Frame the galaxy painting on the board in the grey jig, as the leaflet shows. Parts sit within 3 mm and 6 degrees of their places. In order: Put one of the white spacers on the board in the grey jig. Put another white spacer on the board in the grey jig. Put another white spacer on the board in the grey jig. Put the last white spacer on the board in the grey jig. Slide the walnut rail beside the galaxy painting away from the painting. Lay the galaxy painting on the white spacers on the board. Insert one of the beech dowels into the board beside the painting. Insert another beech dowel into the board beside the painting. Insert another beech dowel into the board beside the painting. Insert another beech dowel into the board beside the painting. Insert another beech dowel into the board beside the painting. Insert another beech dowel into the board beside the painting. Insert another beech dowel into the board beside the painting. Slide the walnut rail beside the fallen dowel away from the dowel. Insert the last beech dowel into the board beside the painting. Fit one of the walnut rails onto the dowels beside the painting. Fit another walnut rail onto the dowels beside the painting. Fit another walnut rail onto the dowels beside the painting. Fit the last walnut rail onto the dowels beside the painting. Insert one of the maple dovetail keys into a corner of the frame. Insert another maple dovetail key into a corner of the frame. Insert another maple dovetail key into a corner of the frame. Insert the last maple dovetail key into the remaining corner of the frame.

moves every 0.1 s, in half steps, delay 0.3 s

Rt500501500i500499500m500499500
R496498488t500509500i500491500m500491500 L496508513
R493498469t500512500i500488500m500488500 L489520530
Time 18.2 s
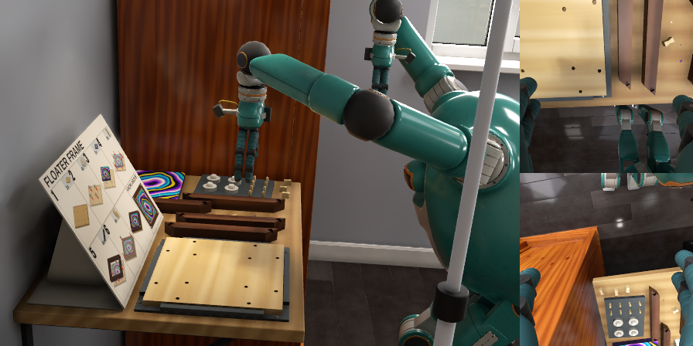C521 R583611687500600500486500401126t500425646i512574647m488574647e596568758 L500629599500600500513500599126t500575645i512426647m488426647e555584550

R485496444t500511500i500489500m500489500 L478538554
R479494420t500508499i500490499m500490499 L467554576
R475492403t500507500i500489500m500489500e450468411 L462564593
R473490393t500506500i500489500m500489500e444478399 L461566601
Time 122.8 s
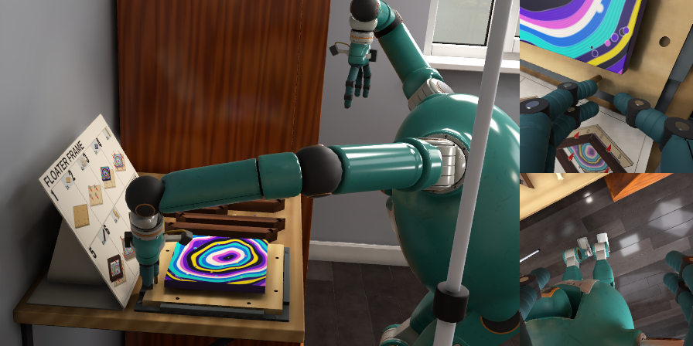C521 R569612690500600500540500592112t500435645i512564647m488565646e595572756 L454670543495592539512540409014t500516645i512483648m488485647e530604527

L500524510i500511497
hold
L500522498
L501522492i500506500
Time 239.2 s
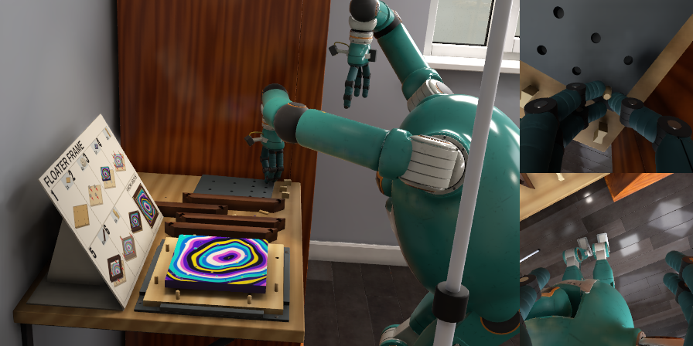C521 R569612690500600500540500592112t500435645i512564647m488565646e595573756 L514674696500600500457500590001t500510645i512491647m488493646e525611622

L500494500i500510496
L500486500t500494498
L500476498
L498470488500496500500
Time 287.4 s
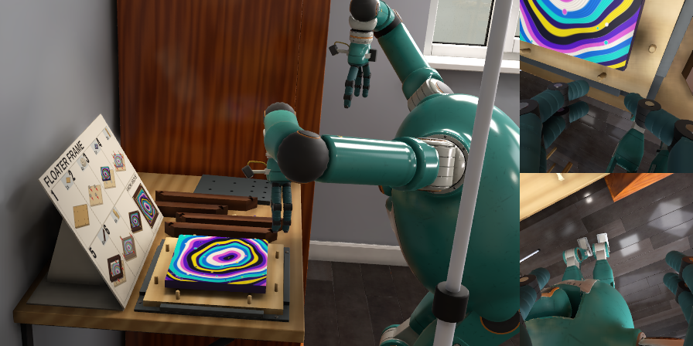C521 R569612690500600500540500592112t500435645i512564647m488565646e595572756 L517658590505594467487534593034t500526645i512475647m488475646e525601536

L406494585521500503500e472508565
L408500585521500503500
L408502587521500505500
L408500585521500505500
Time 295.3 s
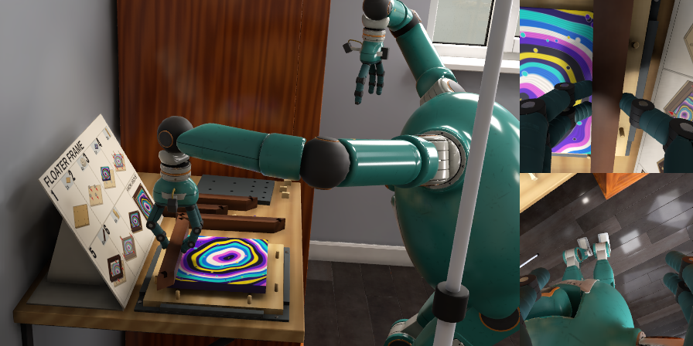C521 R579612700500600500548500587112t500435645i512564647m488565646e611573764 L465660560500600501400500501021t500520645i512481647m488481646e534602532

L457500533
L461504532500500498500
L478508518
L493512505
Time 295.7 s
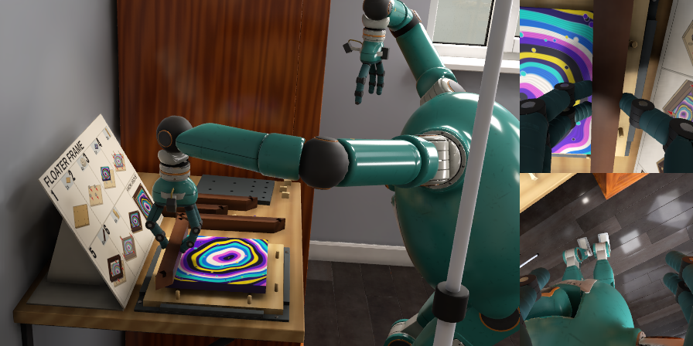C521 R579612700500600500548500587112t500435645i512564647m488565646e611573764 L463660561501600500400501501021t500520645i512481647m488481646e532602534

L498516500
L500518500
L500516500
L500510502
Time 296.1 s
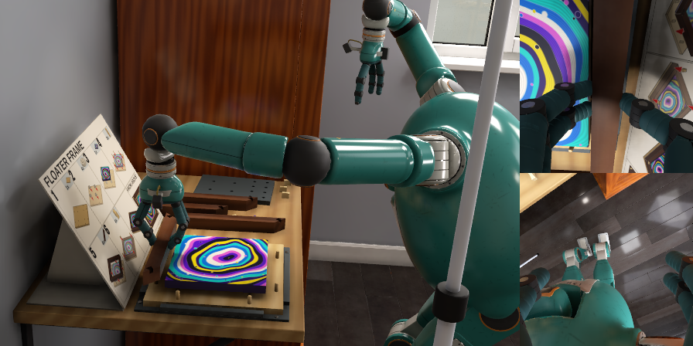C521 R579612700500600500548500587112t500435645i512564647m488565646e611573764 L458661566502600500400502501021t500520645i512481647m488481646e527604540

L499506504
L500504502
L502504502
L502504498
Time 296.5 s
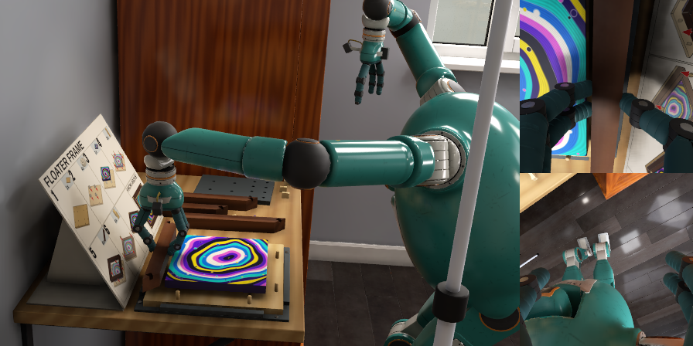C521 R579612700500600500548500587112t500435645i512564647m488565646e611573764 L457665566502600500400502501021t500520645i512481647m488481646e526606540

L501502494
L499500494
L497498496
L498498500
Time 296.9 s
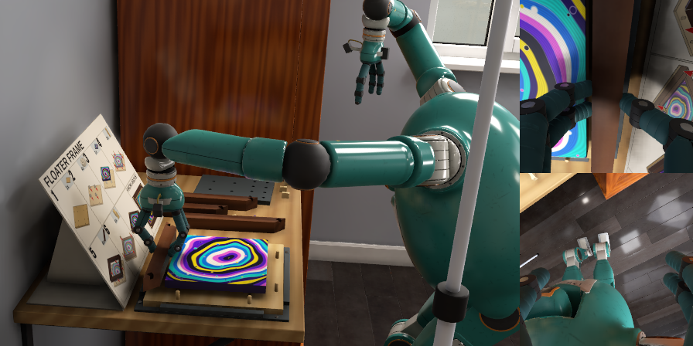C521 R579612700500600500548500587112t500435645i512564647m488565646e611573764 L458666566501600500400501501021t500520645i512481647m488481646e526606540

L500498502
Lt500471486m500524490
hold
hold
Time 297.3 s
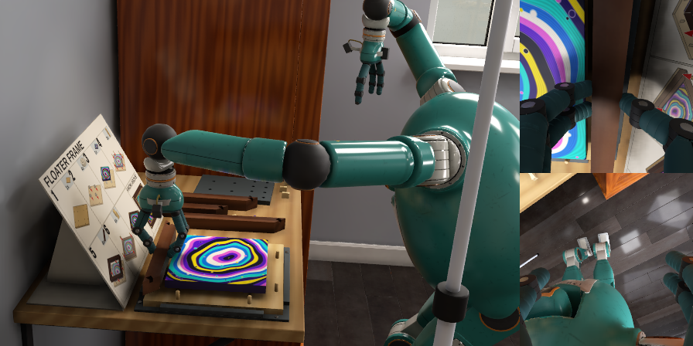C521 R579612700500600500548500587112t500435645i512564647m488565646e611573764 L457666565502600500400502501021t500520645i512481647m488481646e526606540

L500500502t500484494i500513495m500513495
Lt500499500i500501500m500501500
Lt500501500i500499500m500499500
Lt500502500i500497500m500497500
Lt500503500i500497500m500496500
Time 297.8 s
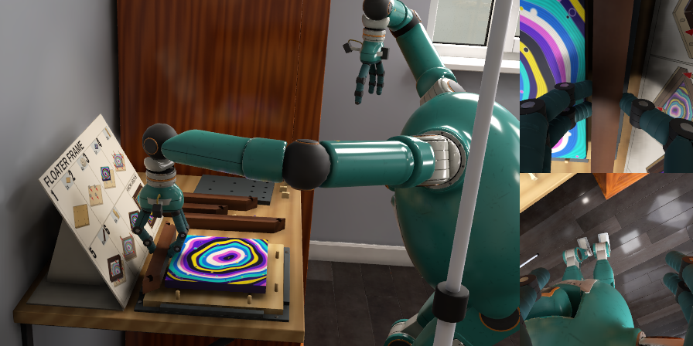C521 R579612700500600500548500587112t500435645i512564647m488565646e611573764 L457666566501600500400501501022t500520645i512481647m488481646e526606540

Li500497500
Lt500502500i500496500m500497500
hold
Lt500501500
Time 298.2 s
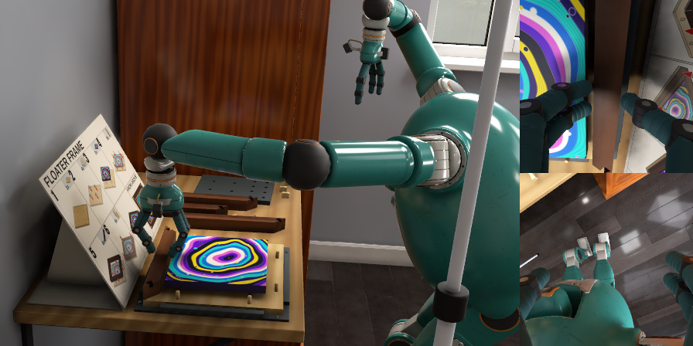C521 R579612700500600500548500587112t500435645i512564647m488565646e611573764 L457666566501600500400501501028t500524645i512478647m488477647e526606540

Lt500501500
L500498500
L500494500t500501500
L500494498
hold
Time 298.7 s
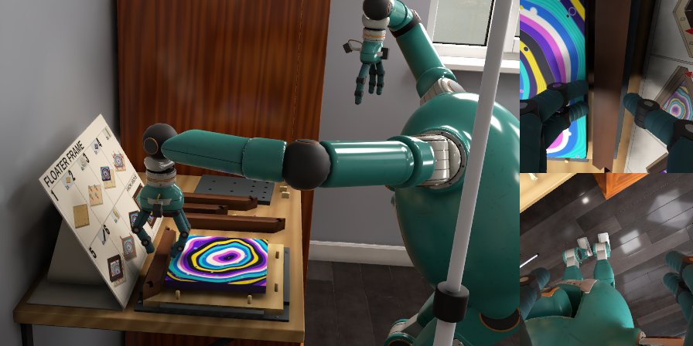C521 R579612700500600500548500587112t500435645i512564647m488565646e611573764 L457666566501600500400501501033t500525645i512475647m488475647e526606540

L500498500
hold
hold
L500492500
L503484504500502500500
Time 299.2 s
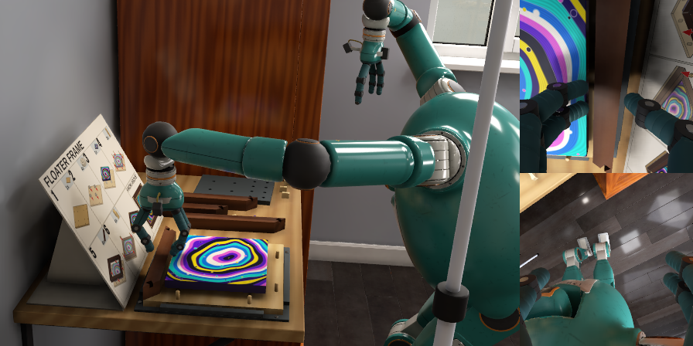C521 R579612700500600500548500587112t500435645i512564647m488565646e611573764 L457665566501600500400501501034t500526645i512475647m488475647e526606540

L514474522500512500500
L527470546500526500500
L542476572500546500500
L553486591500564500500e499488504
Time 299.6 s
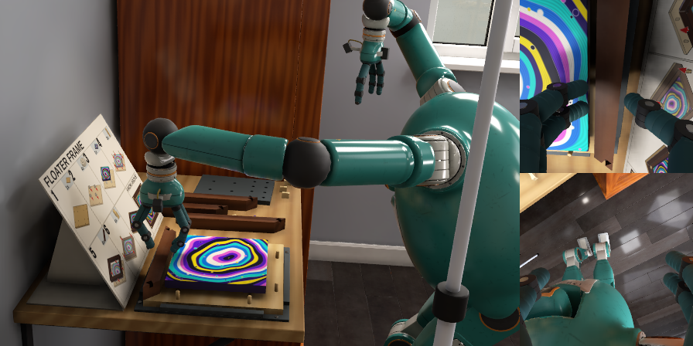C521 R579612700500600500548500587112t500435645i512564647m488565646e611573764 L458662566501600500400501503034t500526645i512475647m488475647e527605540

L556494599500574500500e495490509
L556496597500578500500e488496516
L553502593500578500500e483502521
L553500593502580500500e482502527
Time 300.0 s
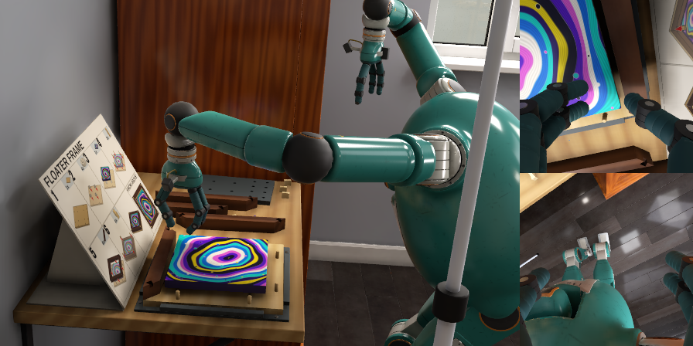C521 R579612700500600500548500587112t500435645i512564647m488565646e611573764 L466658580501600499406501533034t500526645i512475647m488475647e527602540

L553502593502580498500e481504531
L555508595502578498500e476506540
L553520593502570500500e475506546
L550532585502560500500e477514544
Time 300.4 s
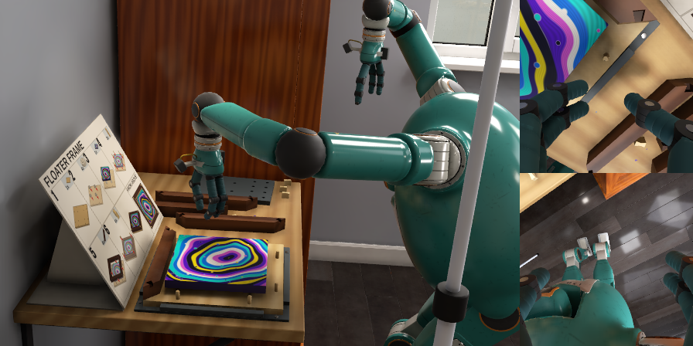C521 R579612700500600500548500587112t500435645i512564647m488565646e611573764 L479658603500600499447501585034t500526645i512475647m488475647e524602544

L533540558500540500500
L516542528500522498500
L505526509502510500500
L502510502
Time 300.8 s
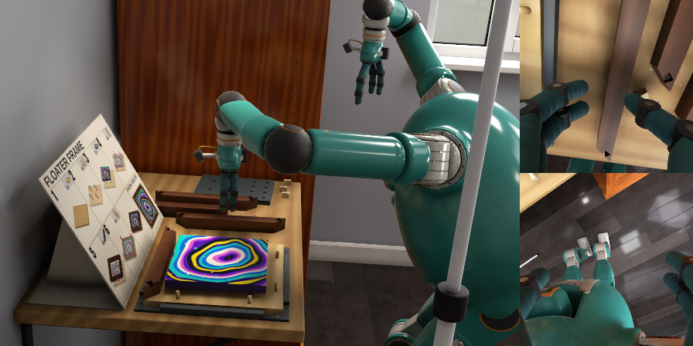C521 R579612700500600500548500587112t500435645i512564647m488565646e611573764 L488662621500600500489500599034t500526645i512475647m488475647e519604553

hold
hold
L498512500
L498526500
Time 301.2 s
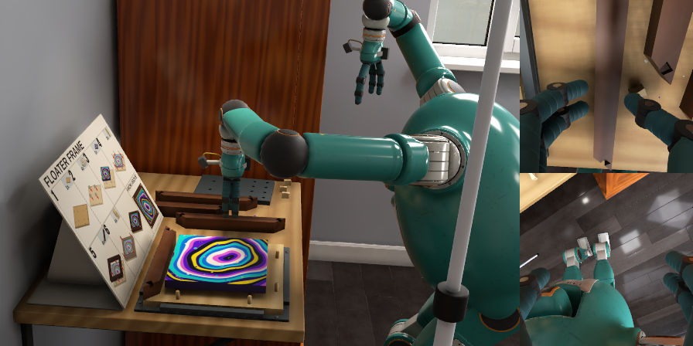C521 R579612700500600500548500587112t500435645i512564647m488565646e611573764 L490668625500600500500500600034t500526645i512475647m488475647e518607556

L500530500
L500524500
L500514500
L500506500
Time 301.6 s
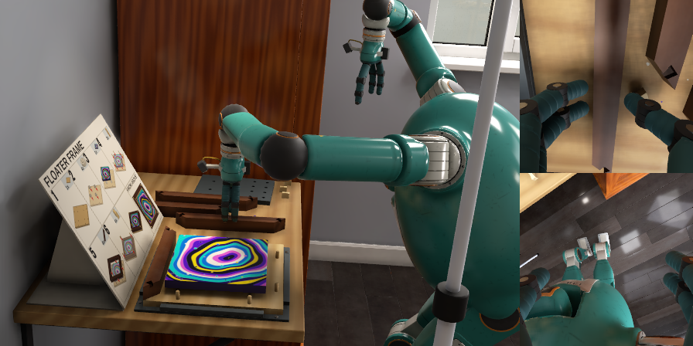C521 R579612700500600500548500587112t500435645i512564647m488565646e611573764 L490671625500600500500500600034t500526645i512475647m488475647e517608556

hold
hold
Lt500496500i500505500m500504500
Lt500495500i500506500m500505500
Lt500495500i500506500m500505500
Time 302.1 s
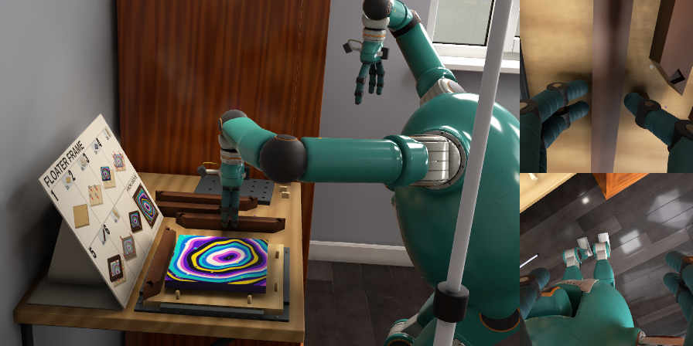C521 R579612700500600500548500587112t500435645i512564647m488565646e611573764 L490674625500600500500500600034t500526645i512475647m488475647e517610556

Lt500495500i500506500m500505500
Lt500499500i500502500m500501500
Lt500488496i500510497m500509497
Lt500477489i500518492m500517493
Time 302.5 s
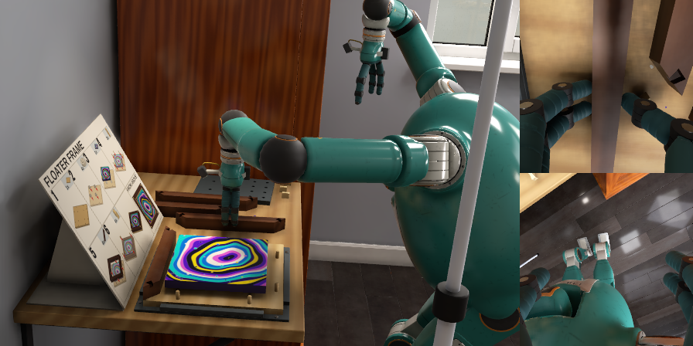C521 R579612700500600500548500587112t500435645i512564647m488565646e611573764 L490674625500600500500500600025t500522646i512480647m488479647e517610556

Lt500469483i500525488m500524489
L500498500t500470484m500523490
L500492500i500525489m500524490
L500484500t500471485
L500476500500496498500
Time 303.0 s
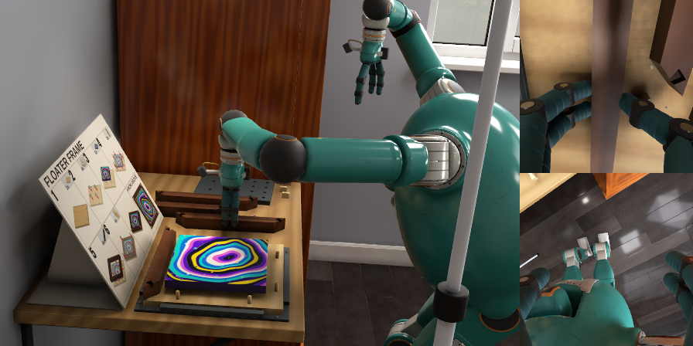C521 R579612700500600500548500587112t500435645i512564647m488565646e611573764 L490674625500600500500500600021t500519644i512481647m488481646e517610556

L499466496500488498500
L501444478500464500500
L499428458500440502500
L502438437500426500500
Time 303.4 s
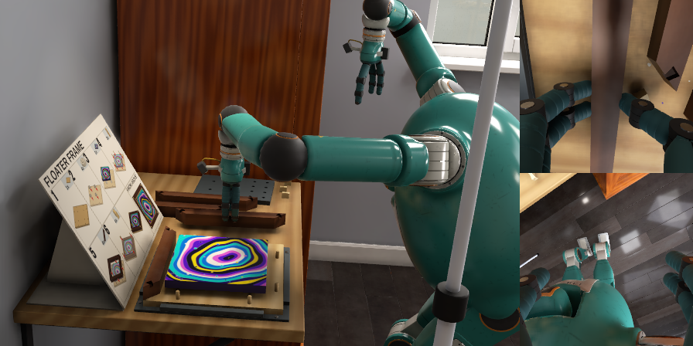C521 R579612700500600500548500587112t500435645i512564647m488565646e611573764 L490671625500600500499500600021t500519644i512481647m488481646e517608556

L502460425500422500500
L500476423500418500500e540476443
L500486425500418498500e539478449
L501492429500418498500
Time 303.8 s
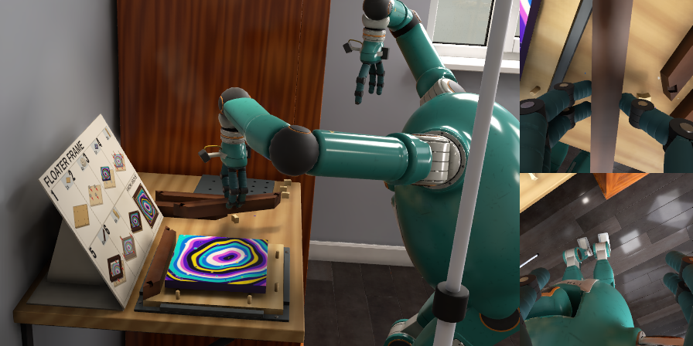C521 R579612700500600500548500587112t500435645i512564647m488565646e611573764 L491657614500600500454500589021t500519644i512481647m488481646e522603549

L501498429498418500500
L501500431498418500500
L502498433500420500500
L502498435500420500500
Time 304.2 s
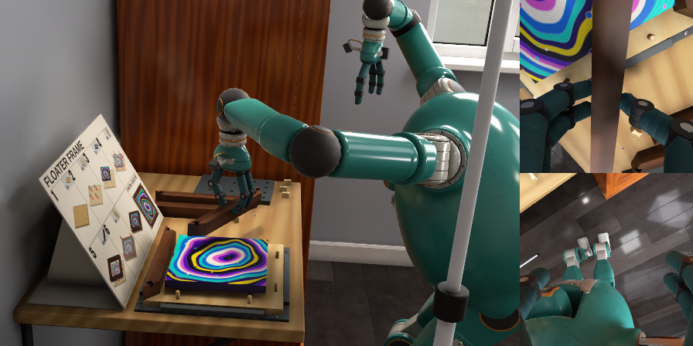C521 R579612700500600500548500587112t500435645i512564647m488565646e611573764 L491655600500600500415500553021t500519644i512481647m488481646e530598537

L500500433500418500500
L500500433500418500500
L501500431500418500500
L501498431500418498500
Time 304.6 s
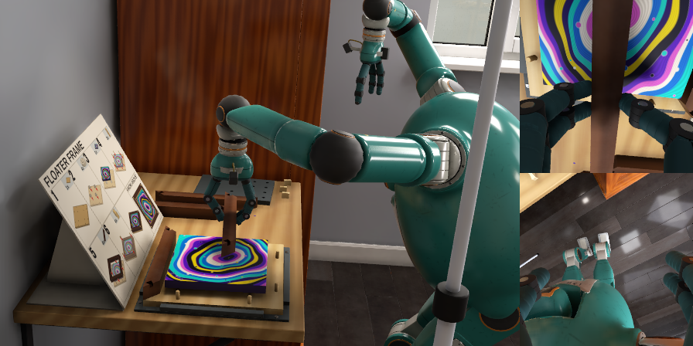C521 R579612700500600500548500587112t500435645i512564647m488565646e611573764 L492655584500600500401500488021t500519644i512481647m488481646e539597528

L501498427500418498500
L502500423498420500500
L502504419498420500500
L501506413500420500500
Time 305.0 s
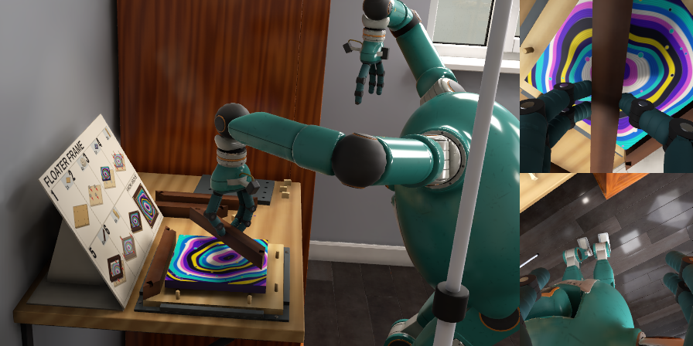C521 R579612700500600500548500587112t500435645i512564647m488565646e611573764 L492655569501600500426501432021t500519644i512481647m488481646e548596522

L500510411500428500500
L503518429500446500500
L501524455500468500500
L501516480498484500500
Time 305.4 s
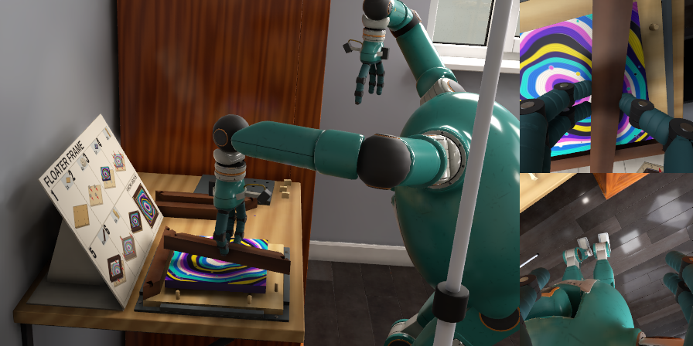C521 R579612700500600500548500587112t500435645i512564647m488565646e611573764 L492655553500600500470500405021t500519644i512481647m488481646e557594517

L499506494
L500500500
hold
L497500496
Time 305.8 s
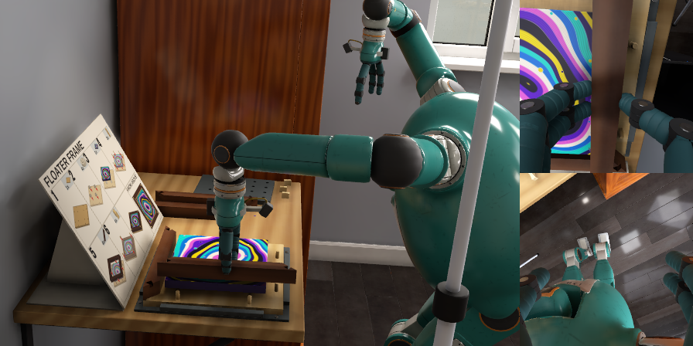C521 R579612700500600500548500587112t500435645i512564647m488565646e611573764 L493660542500600500499500400021t500519644i512481647m488481646e561593515

L482500474504502499500
L469502456506502501500
L471504460
L482508476
L493514491500500500500
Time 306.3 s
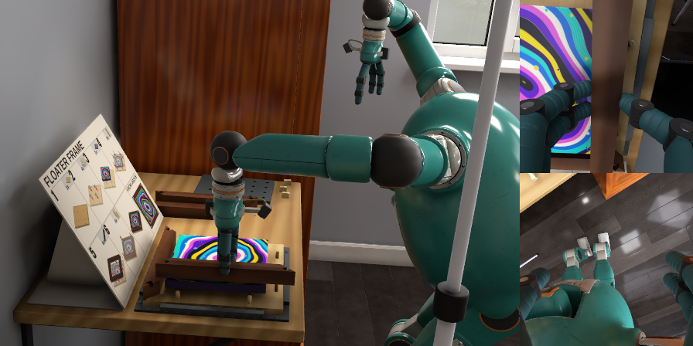C521 R579612700500600500548500587112t500435645i512564647m488565646e611573764 L491660540501600501498501400021t500519644i512481647m488481646e561593515

L498518498
L500516502
L499512506t500472486i500526489
L499510504
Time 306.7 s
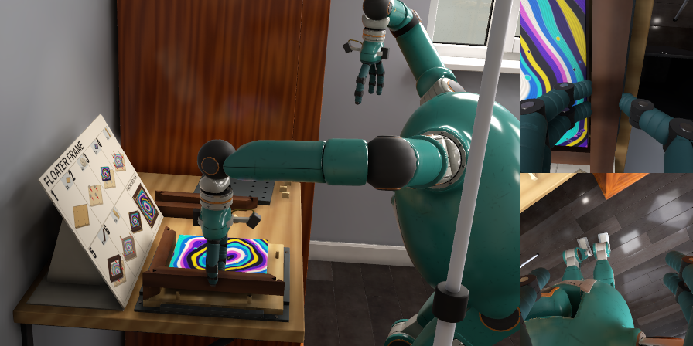C521 R579612700500600500548500587112t500435645i512564647m488565646e611573764 L487661534500600503498503400021t500519644i512481647m488481646e559594516

L496508501
L496504501
L498504502
L503504504
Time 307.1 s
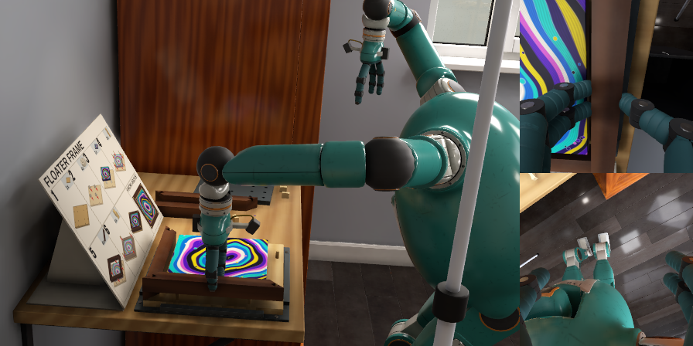C521 R579612700500600500548500587112t500435645i512564647m488565646e611573764 L487665534500600503498503400021t500519644i512481647m488481646e558595516

L505504503
L504502499
L502502498
hold
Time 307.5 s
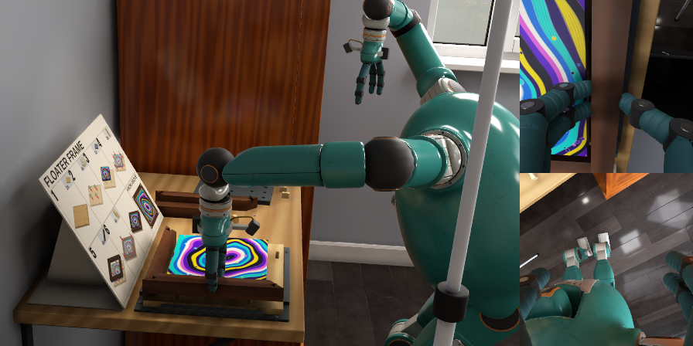C521 R579612700500600500548500587112t500435645i512564647m488565646e611573764 L487665535500600503498503400021t500519644i512481647m488481646e558595516

L498500500
hold
L498498500
hold
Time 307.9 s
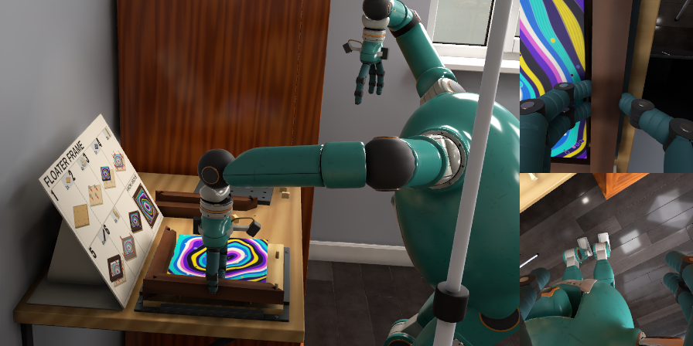C521 R579612700500600500548500587112t500435645i512564647m488565646e611573764 L487666534500600503498503400021t500519644i512481647m488481646e558595516

hold
L500500500t500478491i500520492m500519493
Lt500492498i500507498m500507498
Lt500501500i500499500m500499500
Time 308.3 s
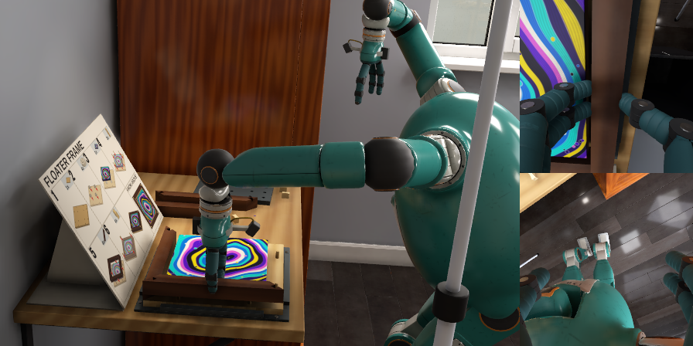C521 R579612700500600500548500587112t500435645i512564647m488565646e611573764 L487666534500600503498503400021t500519644i512481647m488481646e558595516

Lt500502500i500498500m500498500
Lt500502499i500497500m500497500
Lt500502500i500497500m500497500
Lt500502500i500496500
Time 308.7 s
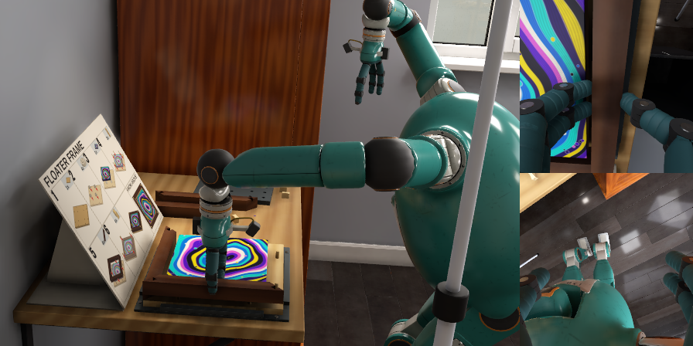C521 R579612700500600500548500587112t500435645i512564647m488565646e611573764 L487666534500600503498503400025t500522645i512480647m488480646e558595516

Lt500502500m500498500
L500498500t500502500
L500496500m500499500
L500494500
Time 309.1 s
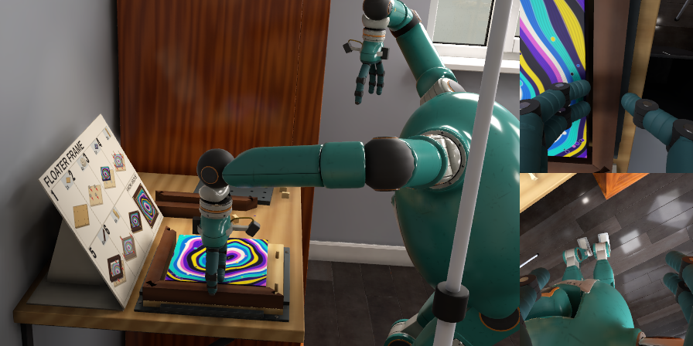C521 R579612700500600500548500587112t500435645i512564647m488565646e611573764 L487666534500600503498503400029t500524645i512477647m488477646e558595516

hold
hold
hold
L500492500
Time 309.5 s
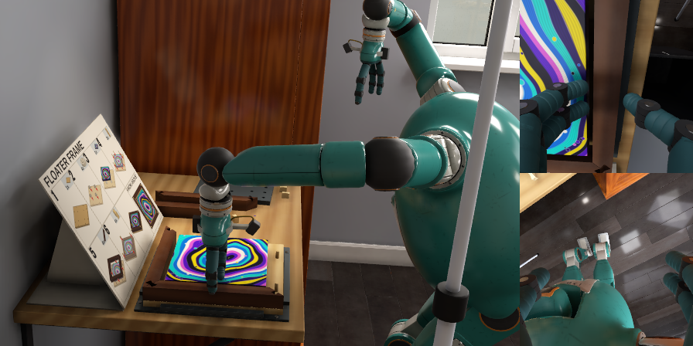C521 R579612700500600500548500587112t500435645i512564647m488565646e611573764 L487665534500600503498503400033t500525645i512475647m488476646e558595516

L499482504
L492474528
L482470555
L475476585
L470486606
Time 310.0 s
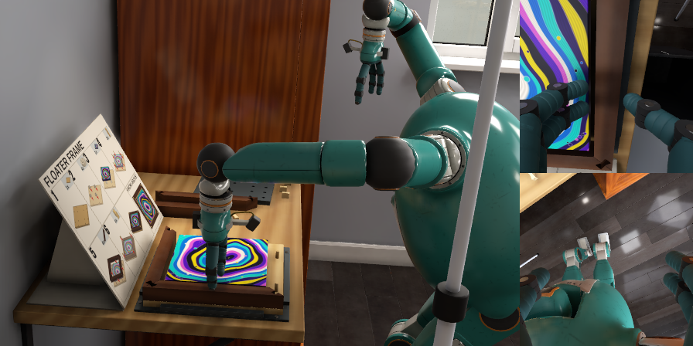C521 R579612700500600500548500587112t500435645i512564647m488565646e611573764 L487662535500600503498503400033t500525645i512475647m488476646e558594516

L465494615
L465498615498500500500
L465500615
L466500617e431516563
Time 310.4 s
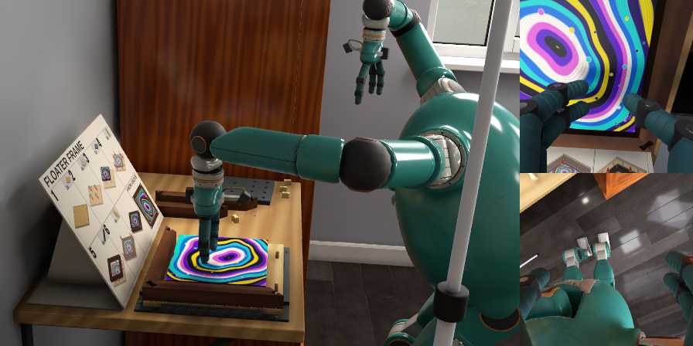C521 R579612700500600500548500587112t500435645i512564647m488565646e611573764 L481658555500600503498503400033t500525645i512475647m488476646e550597520

L466500617e434510571
L467500614
L467500614
L465500615500500500500
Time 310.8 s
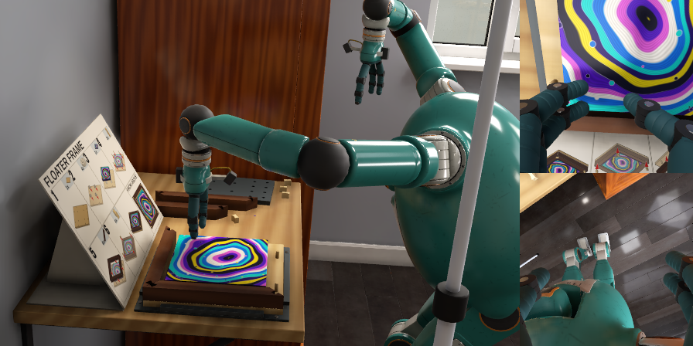C521 R579612700500600500548500587112t500435645i512564647m488565646e611573764 L474658576500600502498502400033t500525645i512475647m488476646e534602532

L465500615
L467502614498500500500
L467504614
L467508614
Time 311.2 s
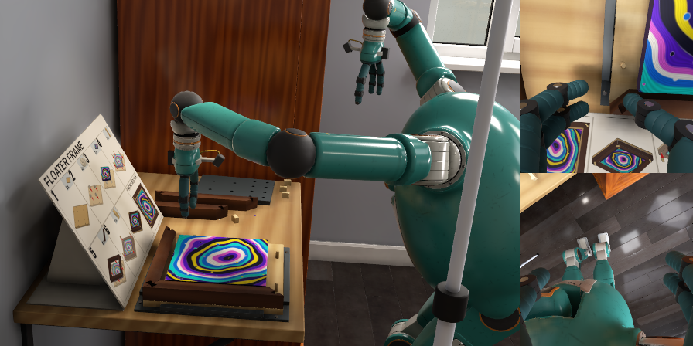C521 R579612700500600500548500587112t500435645i512564647m488565646e611573764 L465658604501600501498501400033t500525645i512475647m488476646e520605550

L468520606
L472532593
L481540562
L490540530
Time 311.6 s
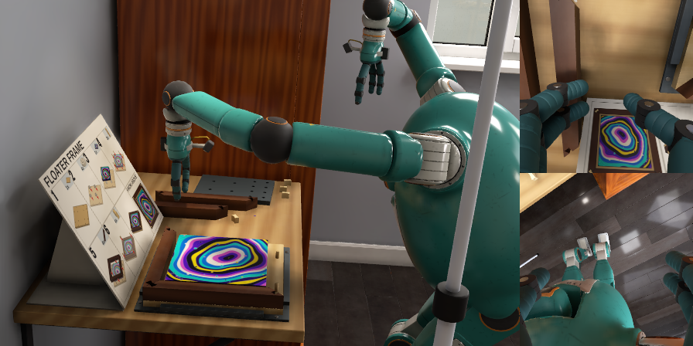C521 R579612700500600500548500587112t500435645i512564647m488565646e611573764 L458659626501600500498500400033t500525645i512475647m488476646e512607575

L495528509500498502500
hold
hold
hold
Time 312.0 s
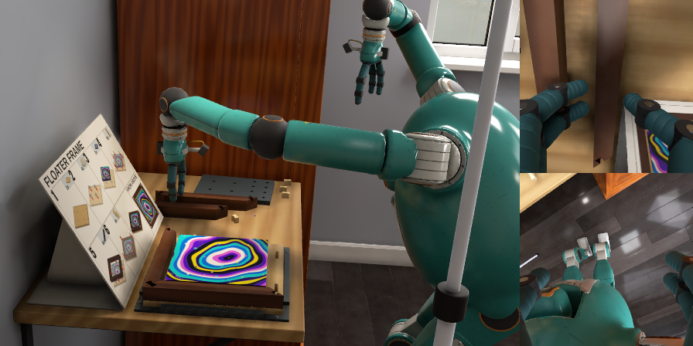C521 R579612700500600500548500587112t500435645i512564647m488565646e611573764 L454667640501600500498500400033t500525645i512475647m488476646e511611593

L500512500
L500524498500502500500
L500530498
L500524498
L500516500
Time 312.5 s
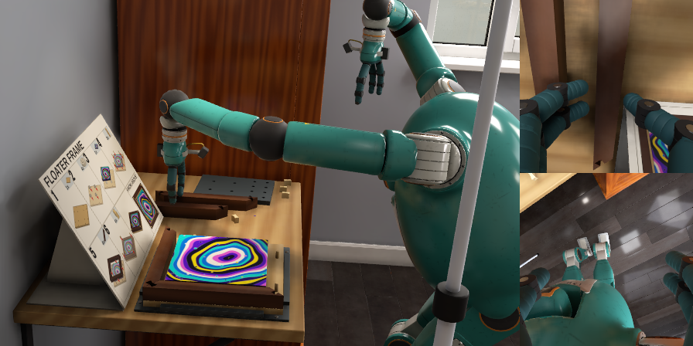C521 R579612700500600500548500587112t500435645i512564647m488565646e611573764 L454668640500600500499500400033t500525645i512475647m488476646e511612593

hold
L500500500
hold
Lt500497500i500505499m500504500
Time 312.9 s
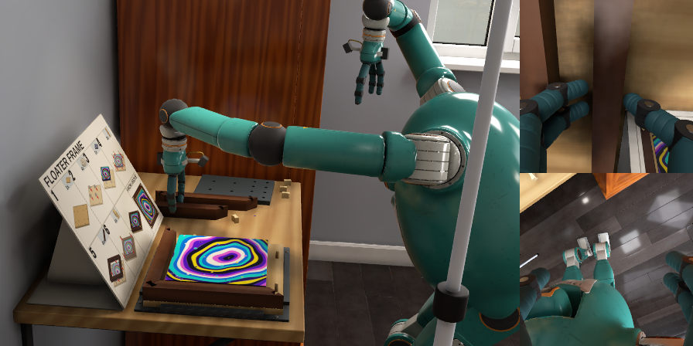C521 R579612700500600500548500587112t500435645i512564647m488565646e611573764 L454674640500600500498500400033t500525645i512475647m488476646e511615593

Lt500496500i500506499m500505500
Li500506500
Lt500496500i500504500m500505500
Lt500501500i500499500m500501500
Lt500489496i500508497m500508497
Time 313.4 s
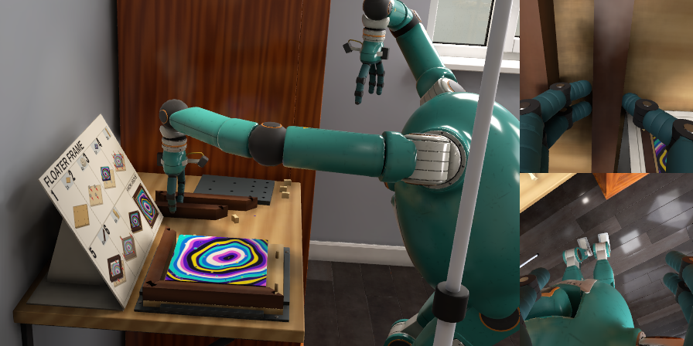C521 R579612700500600500548500587112t500435645i512564647m488565646e611573764 L454674640500600500498500400027t500523645i512479646m488479647e511615593

Lt500478490i500517493m500517493
Lt500470485i500523490m500524490
L500498500
L500492500i500523490
L500484500i500523491
